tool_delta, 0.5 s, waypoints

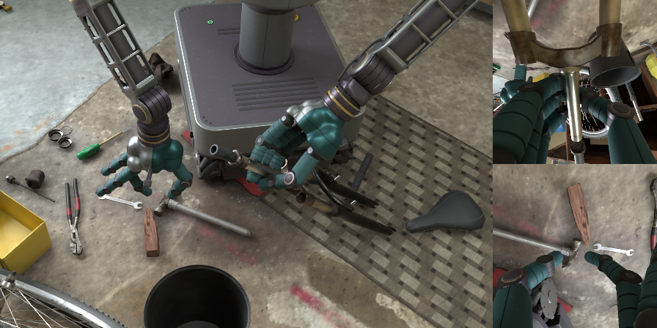R -170 1272 959, 0 100 0, -100 0 8, 46, tips 0 -41 232, 37 161 209, 0 33 235, -37 164 207. L 115 1000 801, -61 73 -30, 34 -10 -93, 0, tips 0 10 230, 37 -6 235, 0 -12 235, -37 -1 232. Camera 1402, 5 76 65, 100 -7 0

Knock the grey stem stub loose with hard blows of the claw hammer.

R481502508500501543487t500504500i500503497m500500499r500500500 L499500496500501500501t500484492i500509496m500513495r500506497
